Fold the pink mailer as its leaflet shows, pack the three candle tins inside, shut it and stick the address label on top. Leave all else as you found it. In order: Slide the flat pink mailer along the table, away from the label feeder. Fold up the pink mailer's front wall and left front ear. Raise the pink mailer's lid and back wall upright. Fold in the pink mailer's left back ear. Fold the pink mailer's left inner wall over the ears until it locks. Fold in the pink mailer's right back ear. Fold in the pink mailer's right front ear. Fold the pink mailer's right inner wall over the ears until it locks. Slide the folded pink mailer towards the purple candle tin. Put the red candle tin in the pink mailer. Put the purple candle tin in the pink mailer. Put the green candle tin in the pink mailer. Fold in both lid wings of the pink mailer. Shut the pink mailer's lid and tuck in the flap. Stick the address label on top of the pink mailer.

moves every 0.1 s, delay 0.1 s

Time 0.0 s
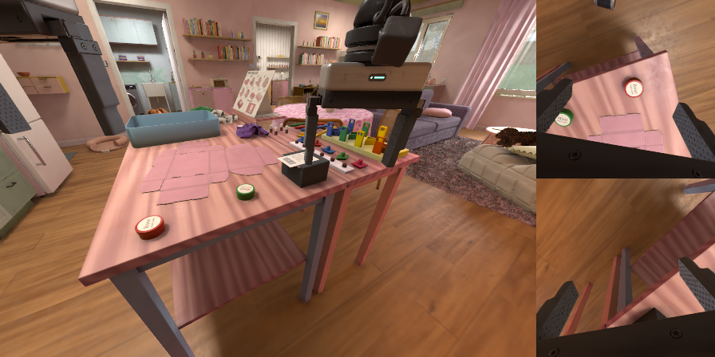C531 R532533317500600500400500507110e590491276 L443517304500600500400500507110e400481250 E504531

hold
R500499500 L500498500
R500495500e500495500 L500495500e500495500
R500489500e500489500 L500490500e500489500
R500484500e500484500 L500485500e499484500
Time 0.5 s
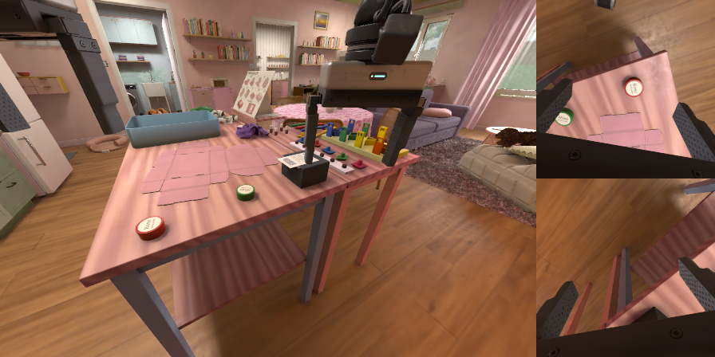C531 R532533317500600500400500507110e590491276 L443517304500600500400500507110e400482250 E504531

R500481500e500481500 L500480500e500481500
R500477500e499479500 L500476500e501479500
R500476500e499479500 L500476500e502478500
R500477500e499479500 L500477500e501479500
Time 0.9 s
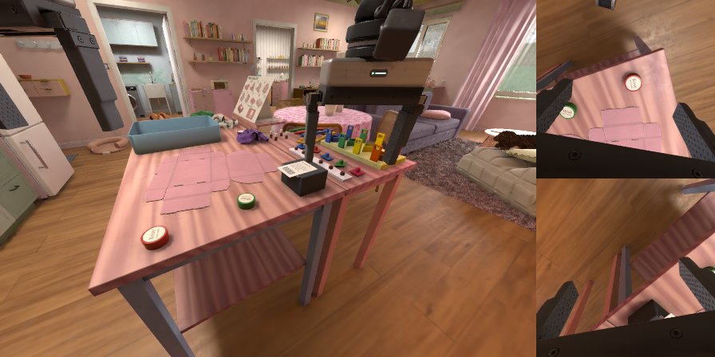C531 R532532317500600500400500507110e590492276 L443516304500600500400500507110e400482250 E504531

R500479500e500480500 L500479500e500480500
R500480500e500480500 L500480500e500480500
R500481500e500480500 L500482500e500480500
R500481500e500480500 L500481500e500480500
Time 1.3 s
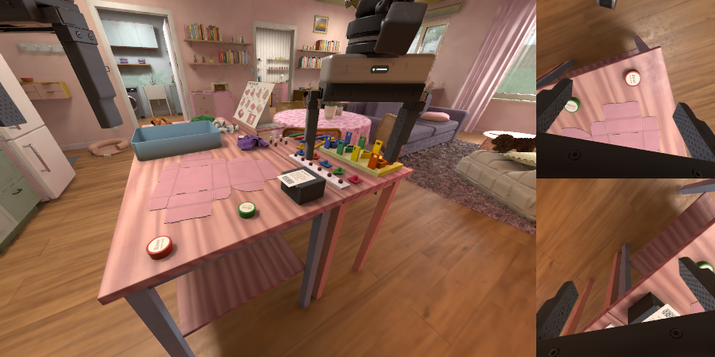C531 R532531317500600500400500507110e590491276 L443515304500600500400500507110e400482250 E504531

R500481500e500480500 L500481500e499480500
R500480500e500480500 L500480500e500480500
R500481500e500480500 L500481500e500480500
R500480500e500480500 L500480500e500480500
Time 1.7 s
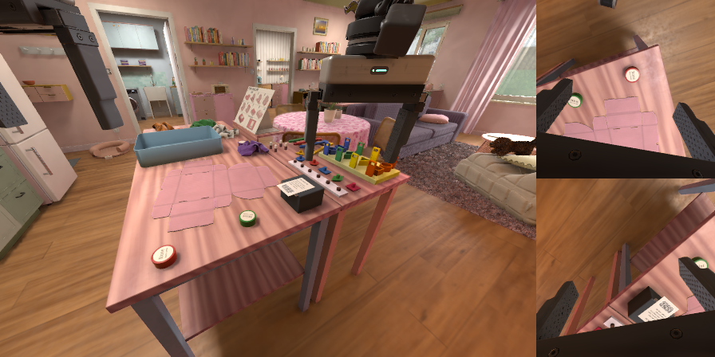C531 R532531317500600500400500507110e590491276 L443515304500600500400500507110e400482250 E504531

R500479500e500480500 L500479500e500480500
R500479500e500480500 L500479500e500480500
R500480500e500480500 L500480500e500480500
R500481500e500480500 L500481500e500480500
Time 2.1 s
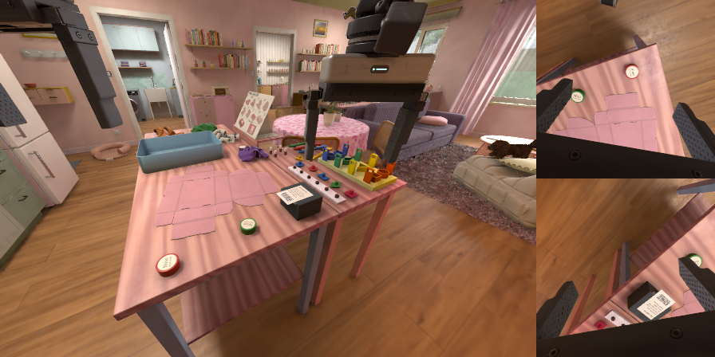C531 R532531317500600500400500507110e590491276 L443515304500600500400500507110e400482250 E504531

R500481500e500480500 L500481500e500480500
R500481500e500480500 L500480500e500480500
R500481500e500480500 L500480500e500480500
R500480500e500480500 L500480500e500480500
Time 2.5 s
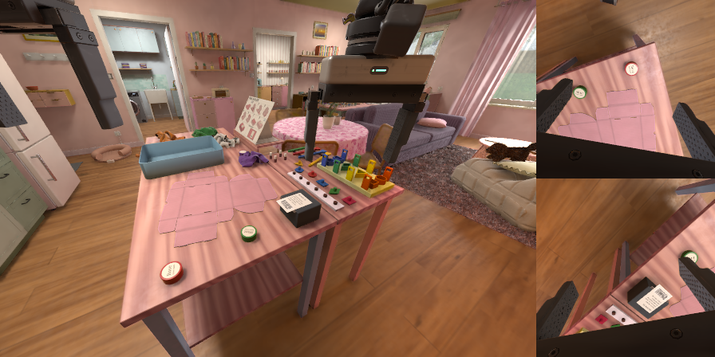C531 R532531317500600500400500507110e590491276 L443515304500600500400500507110e400482250 E504531

R500481500e501481500 L500482500e499481500
R500485500e502482501 L500486500e498482500
R500491500e502487501 L500491500e498487500
hold
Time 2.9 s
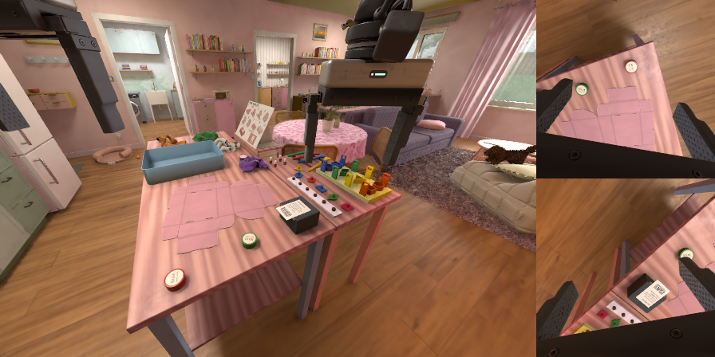C531 R532533317500600500400500507110e590492276 L443517304500600500400500507110e400482250 E504531

hold
hold
hold
E501500
E514503
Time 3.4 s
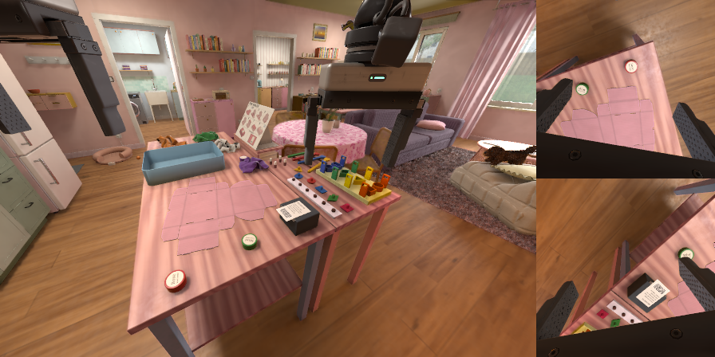C531 R532533317500600500400500507110e591491276 L443517304500600500400500507110e400481250 E504531

E540509
E573517
E605524
E629529
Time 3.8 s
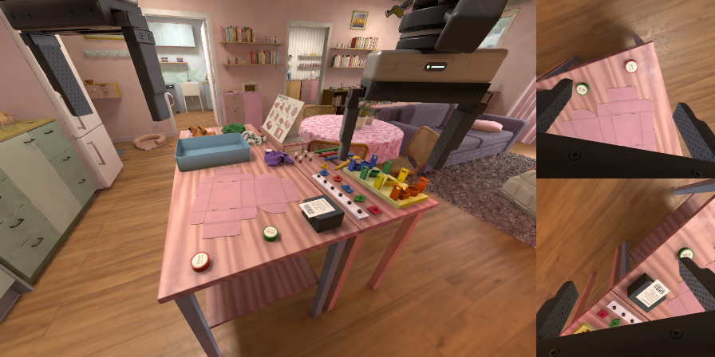C533 R548532309500600500404500526110e598490258 L459516314500600500404500526110e405481270 E515533

E641531
E641531
E628529
E604523
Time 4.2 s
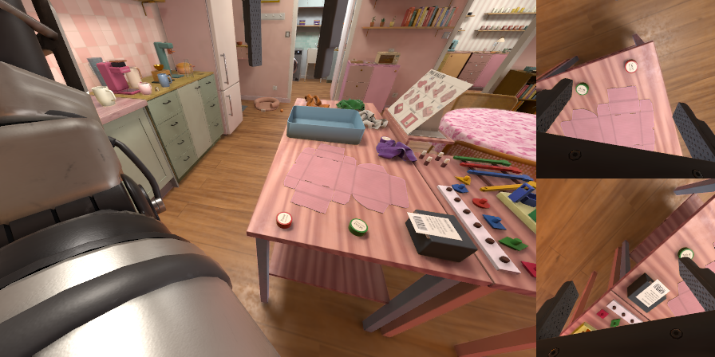C541 R584530269500600500436500576110e596487199 L514514324500600500435500576110e444478318 E550541

E570516
hold
hold
hold
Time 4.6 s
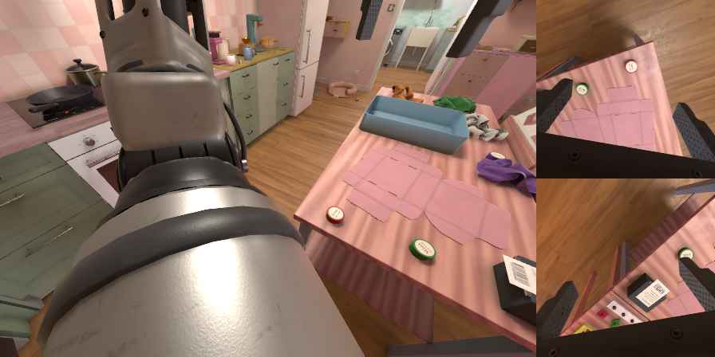C545 R592528243500600500461500592110e582486173 L541512317500600500461500592110e473477332 E567545

hold
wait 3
E493500
E473500
E442500
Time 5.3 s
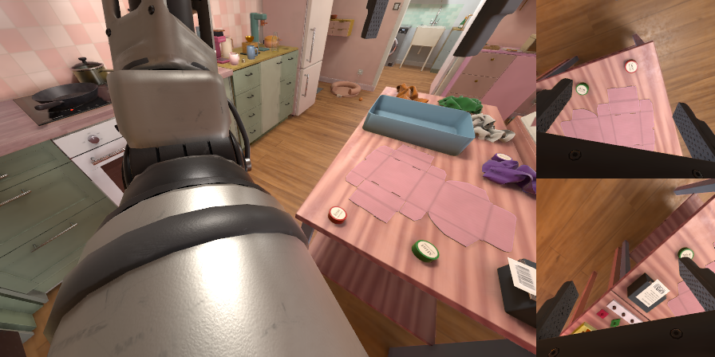C545 R592528243500600500462500592110e582486173 L541512317500600500462500592110e473477332 E568545

E409500
E381500
E362500
E355500
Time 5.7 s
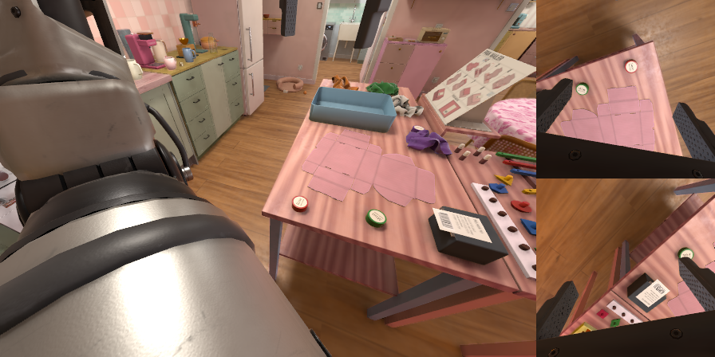C545 R583528272500600500433500575110e597486203 L511512325500600500433500575110e442477317 E548545

E359500
E375500
E401500
E435500
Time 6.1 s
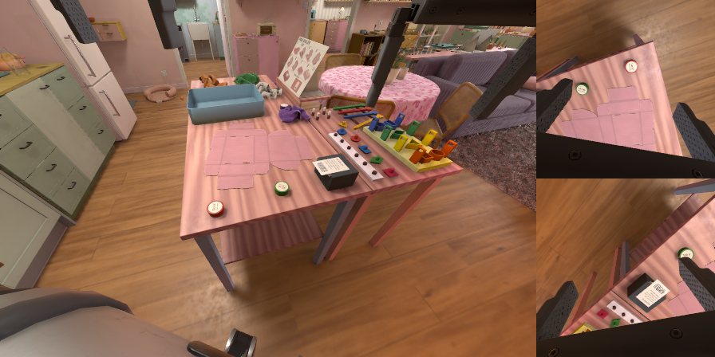C545 R545528312500600500403500522110e596486263 L456512314500600500402500522110e404477267 E513545

hold
hold
hold
hold
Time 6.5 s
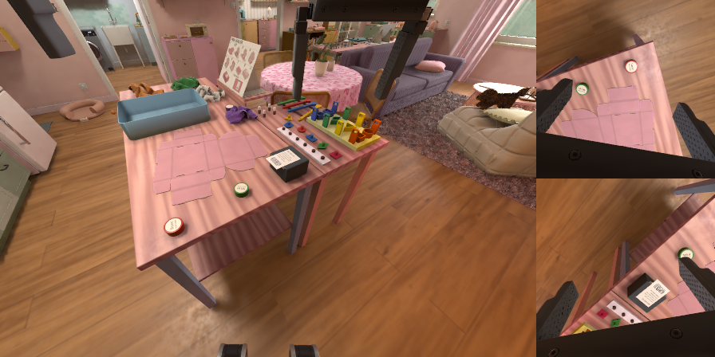C545 R526528320500600500400500500110e587486283 L439512302500600500400500500110e399477245 E500545

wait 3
B500500501
B500500505
B500500510
B500500515
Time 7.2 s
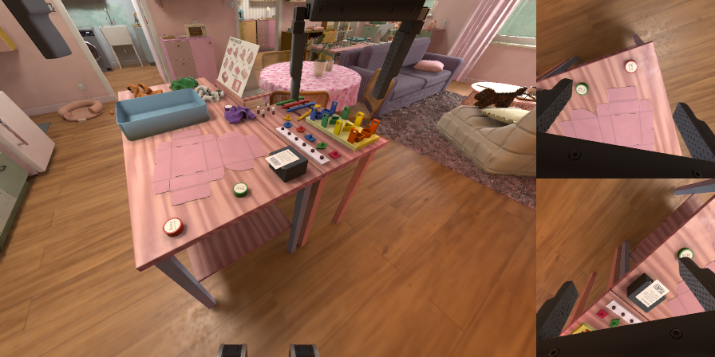C545 R526528320500600500400500500110e587486284 L438512301500600500400500500110e398477244 E500545

B500500520
B500500525
B500500530
R499500500 B500500534
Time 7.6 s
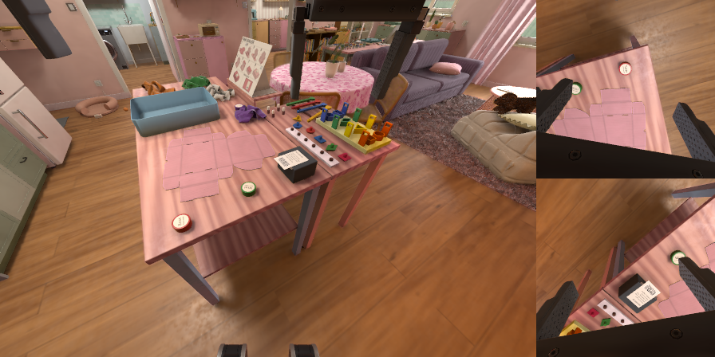C545 R526528320500600500400500500110e587486284 L438512301500600500400500500110e399477244 E500545

B500500539
B500500543
L499500499 B500500547
B500500551
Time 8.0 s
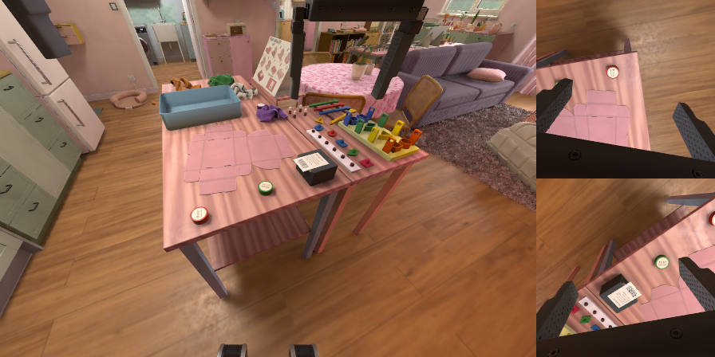C545 R526528320500600500400500500110e587486284 L438512301500600500400500500110e399477244 E500545

B500500555
B500500559
B500500563
B500500566
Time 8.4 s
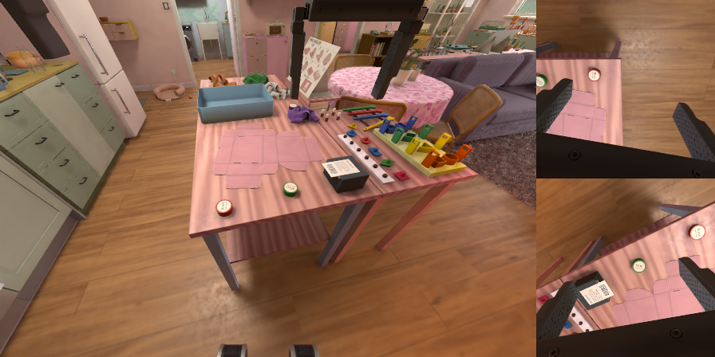C545 R526528320500600500400500500110e587486284 L438512301500600500400500500110e398477244 E500545

R499500500 B500500569
B500500571
B500500574
B500500576
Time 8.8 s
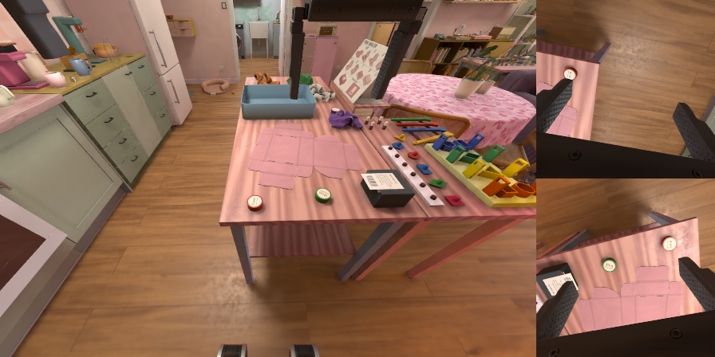C545 R526528320500600500400500500110e587486284 L438512301500600500400500500110e398477244 E500545

B500500579
B500500580
B500500582
B500500583
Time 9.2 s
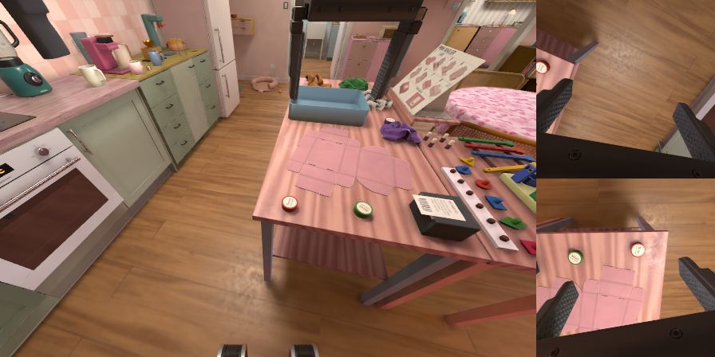C545 R526528320500600500400500500110e587486284 L438512301500600500400500500110e398477244 E500545

B500500584
B500500584
B500500584
B500500584
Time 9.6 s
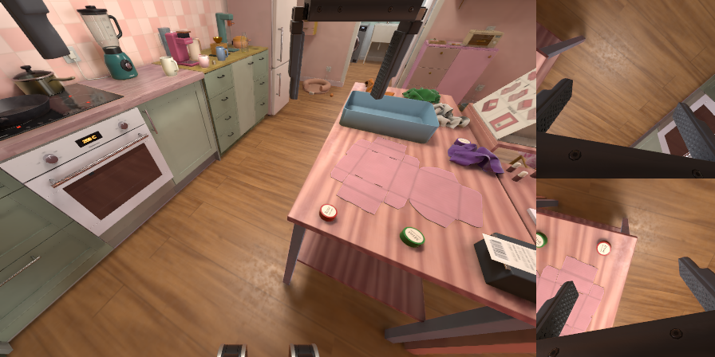C545 R526528320500600500400500500110e587486284 L438512301500600500400500500110e398477244 E500545

B500500585
B500500584
B500500583
B500500582
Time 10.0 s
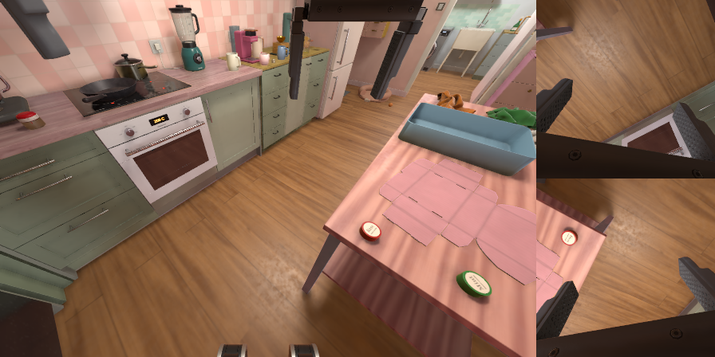C545 R526528320500600500400500500110e587486284 L438512301500600500400500500110e398477244 E500545

B500500580
B500500578
B500500577
B500500575
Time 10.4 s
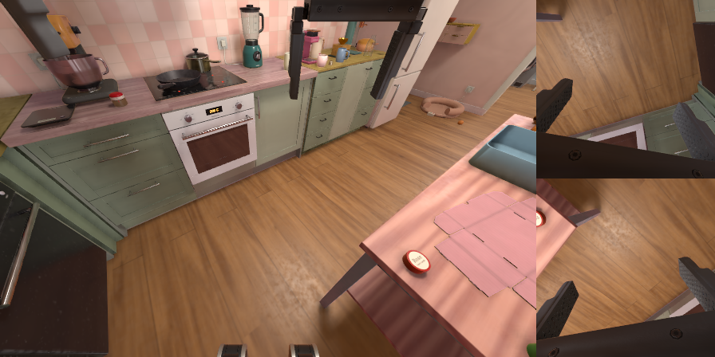C545 R526528320500600500400500500110e587486284 L438512301500600500400500500110e398477244 E500545

B500500572
B500500569
B500500566
B500500563
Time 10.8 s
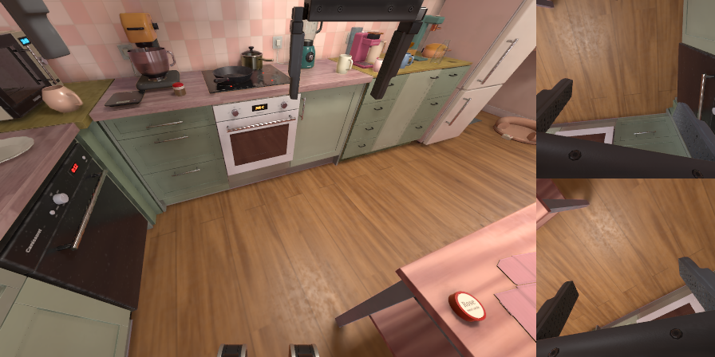C545 R526528320500600500400500500110e587486284 L438512301500600500400500500110e398477244 E500545

B500500559
B500500556
R501500500 B500500552
B500500548
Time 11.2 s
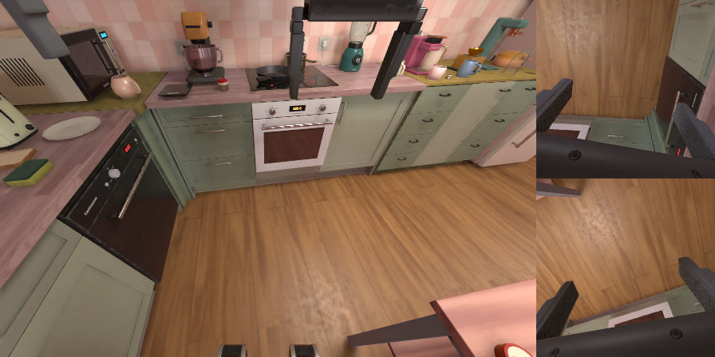C545 R526528320500600500400500500110e587486284 L438512301500600500400500500110e398477244 E500545

B500500544
B500500539
B500500534
B500500530
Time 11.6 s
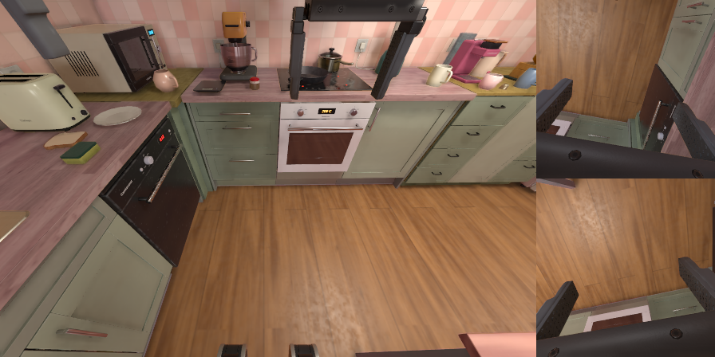C545 R526528320500600500400500500110e587486284 L438512301500600500400500500110e398477244 E500545

B500500526
L501500501 B500500521
B500500516
R501500500 B500500511
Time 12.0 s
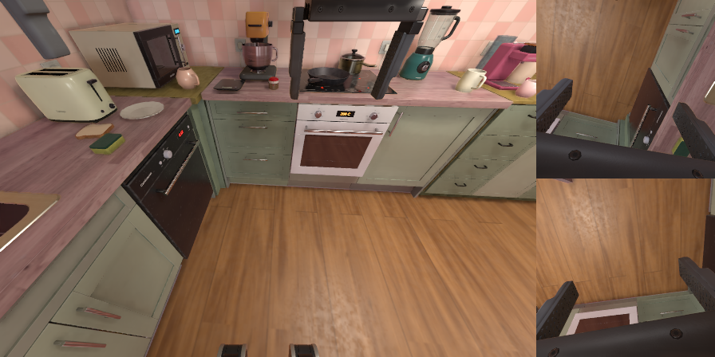C545 R526528320500600500400500500110e587486284 L438512301500600500400500500110e399477244 E500545

B500500506
hold
hold
hold
B502500498
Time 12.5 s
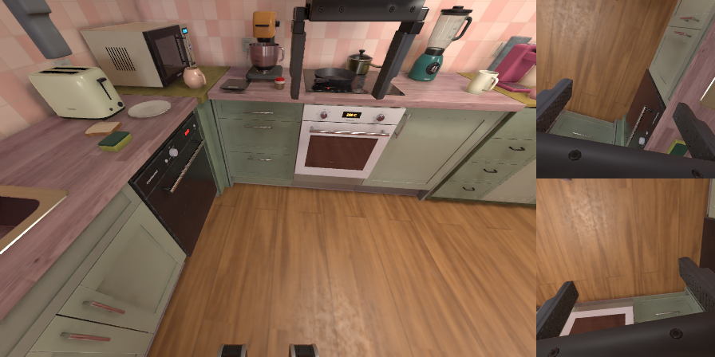C545 R526528320500600500400500500110e587486284 L439512301500600500400500500110e399477244 E500545

B505500495
B510500490
B515500485
B519500481
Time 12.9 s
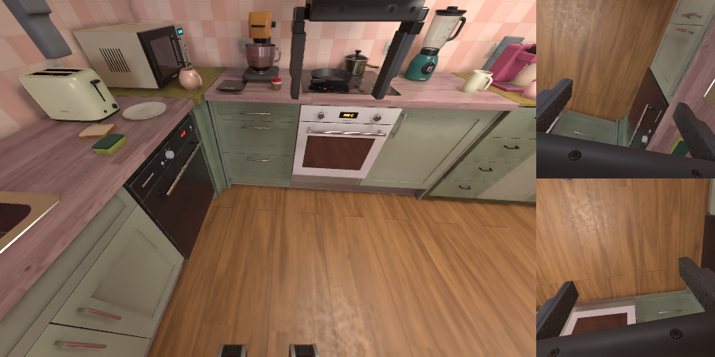C545 R526528320500600500400500500110e587486284 L439512301500600500400500500110e399477243 E500545

B522499477
B526499473
R501500500 L501500501 B531499468
B535499464
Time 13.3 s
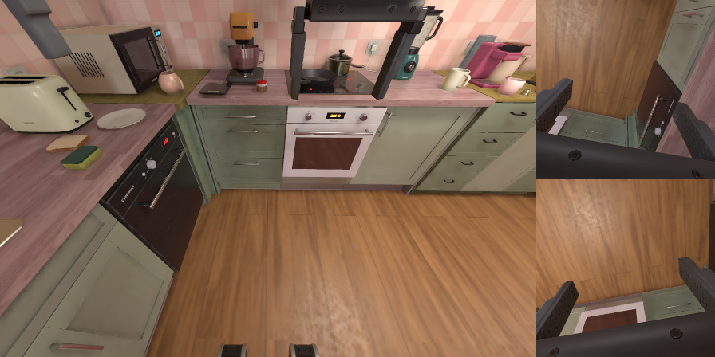C545 R526528320500600500400500500110e586486284 L439512301500600500400500500110e398477242 E500545

B538499461
B541499457
B545498453
B549497450
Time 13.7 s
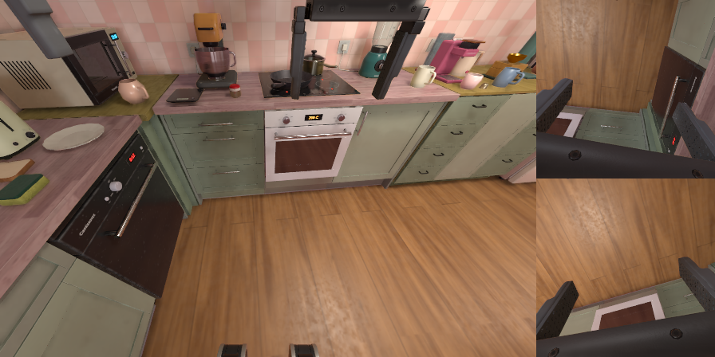C545 R526528320500600500400500500110e586486283 L439512302500600500400500500110e399477240 E500545

R501501501 B552497447
B554497444
L501500500 B557497440
B560497438
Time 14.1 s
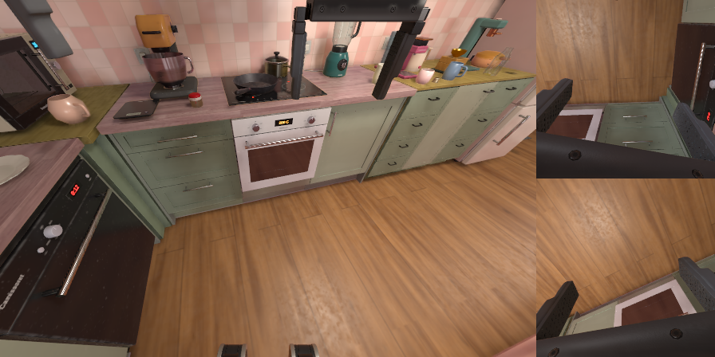C545 R526528320500600500400500500110e586486283 L439512302500600500400500500110e398477239 E500545

B562496435
B564496433
B566496431
R501500500 B568496430
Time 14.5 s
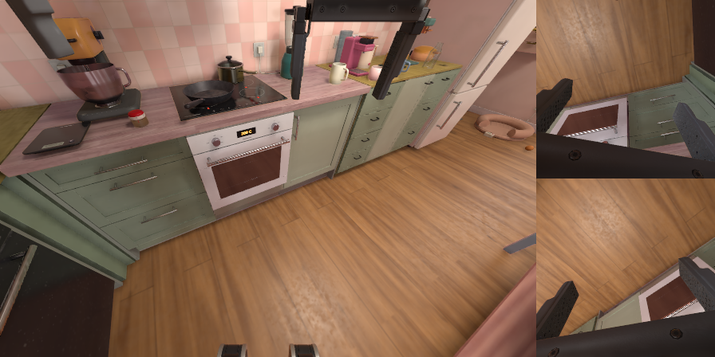C545 R526528320500600500400500500110e586486282 L439512302500600500400500500110e398477238 E500545

B570495428
B571495426
B572495425
B573495424
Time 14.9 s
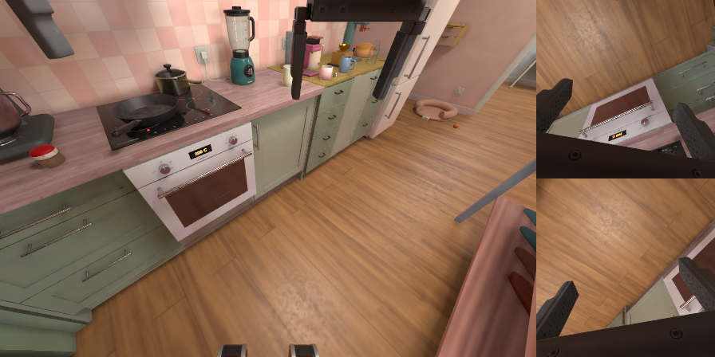C545 R526528320500600500400500500110e586486282 L439512302500600500400500500110e398477237 E500545

B573495424
B573495424
B574495423
B574495423
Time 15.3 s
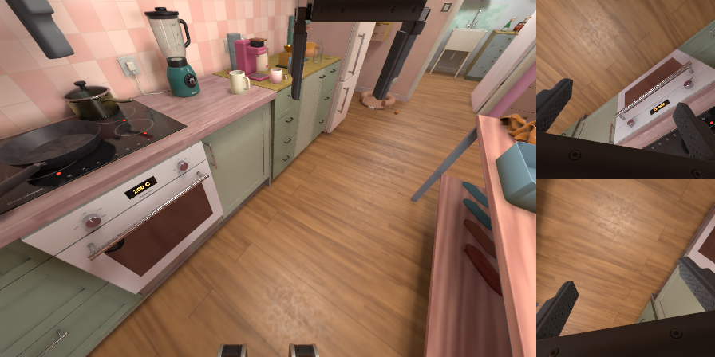C545 R526528320500600500400500500110e586486282 L439512302500600500400500500110e399477237 E500545

B573495424
B572495425
B572495426
B571495427
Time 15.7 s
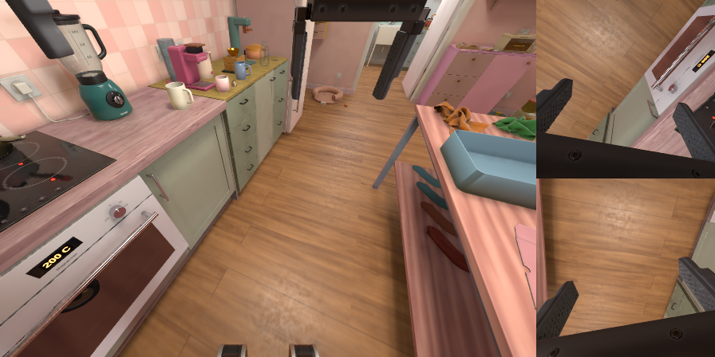C545 R526528320500600500400500500110e586486282 L439512302500600500400500500110e398477238 E500545

B569495428
B567495430
B566496432
B564496434
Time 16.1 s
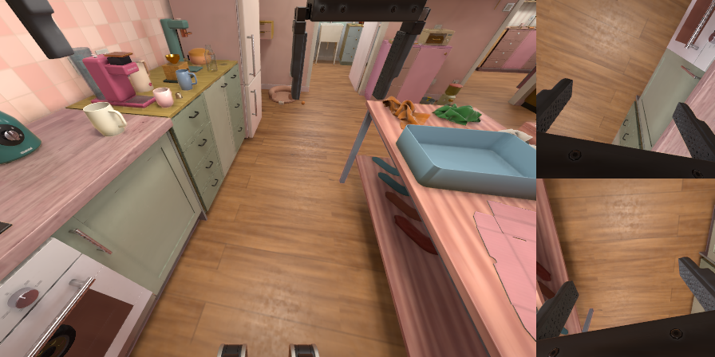C545 R526528320500600500400500500110e586486282 L439512302500600500400500500110e398477238 E500545

B561496436
B558497439
B556497442
B554497444
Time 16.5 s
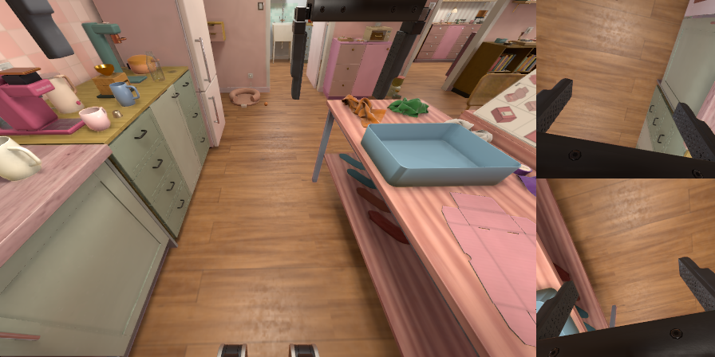C545 R526528320500600500400500500110e586486283 L439512302500600500400500500110e398477239 E500545

B551498447
B547498451
B543498455
B540498459
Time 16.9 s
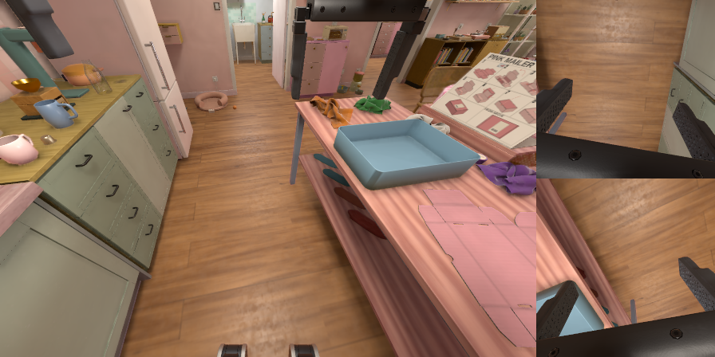C545 R526528320500600500400500500110e586486283 L439512302500600500400500500110e399477240 E500545

B537499462
B533499466
R499500500 L499500499 B529499470
B525500474
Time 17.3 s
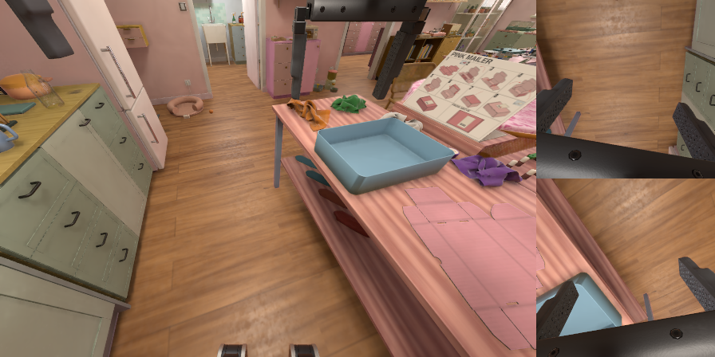C545 R526529320500600500400500500110e587486283 L439512302500600500400500500110e399477241 E500545

B521500478
B516500482
B512500487
B508500492
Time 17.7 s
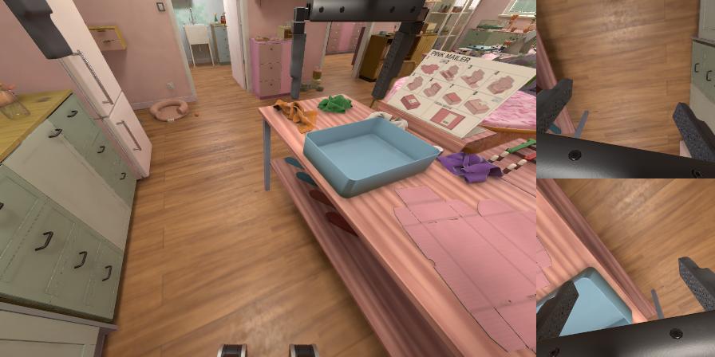C545 R526529320500600500400500500110e587486283 L439512301500600500400500500110e399477243 E500545

R499499499 B505500496
B501500496
B500500491
B500500484
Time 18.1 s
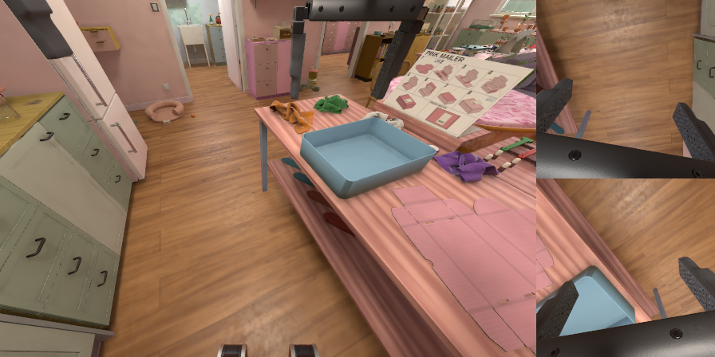C545 R526528320500600500400500500110e587486284 L439512302500600500400500500110e399477244 E500545

L500500500 B500500475
R501501501 L500500501 B500500466
B500500459
B500500452
